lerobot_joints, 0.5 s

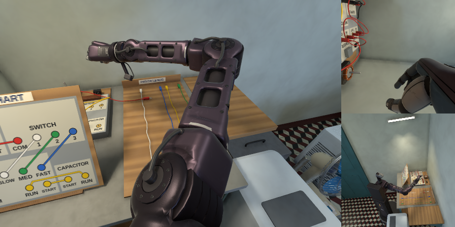R joints 54 111 -61 96 -54 5 101, 437 -599 239, 61 -61 -50, 79 50 36, 12, tips 12 22 104, 13 56 105, 5 37 62, -8 34 56, -18 33 50. Torso joints 576. Base. Head -80 42. Camera 64 -86 484, 13 -73 -67, -98 -17 0
{"j1.pos": 54.0, "j2.pos": 111.0, "j3.pos": -61.2, "j4.pos": 95.6, "j5.pos": -53.5, "j6.pos": 4.7, "j7.pos": 101.4, "grip.pos": 15, "thumb_x.pos": 12.4, "thumb_y.pos": 22.2, "thumb_z.pos": 104.3, "index_x.pos": 12.6, "index_y.pos": 56.4, "index_z.pos": 105.3, "middle_x.pos": 5.4, "middle_y.pos": 36.7, "middle_z.pos": 62.1, "ring_x.pos": -8.3, "ring_y.pos": 33.6, "ring_z.pos": 55.5, "little_x.pos": -17.9, "little_y.pos": 32.5, "little_z.pos": 49.8, "t1.pos": 576.0, "forward.pos": 0.0, "left.pos": 0.0, "turn_left.pos": 0.0, "pan.pos": -80.0, "tilt.pos": 42.0}

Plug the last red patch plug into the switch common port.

{"j1.pos": 37.3, "j2.pos": 123.5, "j3.pos": -67.5, "j4.pos": 108.5, "j5.pos": -36.8, "j6.pos": -23.5, "j7.pos": 108.7, "grip.pos": 14, "thumb_x.pos": 12.6, "thumb_y.pos": 22.3, "thumb_z.pos": 104.3, "index_x.pos": 12.7, "index_y.pos": 56.5, "index_z.pos": 105.8, "middle_x.pos": 5.3, "middle_y.pos": 36.9, "middle_z.pos": 62.2, "ring_x.pos": -8.3, "ring_y.pos": 33.7, "ring_z.pos": 55.7, "little_x.pos": -17.7, "little_y.pos": 32.6, "little_z.pos": 49.5, "t1.pos": 576.4, "forward.pos": 0.0, "left.pos": -0.1, "turn_left.pos": 0.0, "pan.pos": -80.0, "tilt.pos": 42.0}
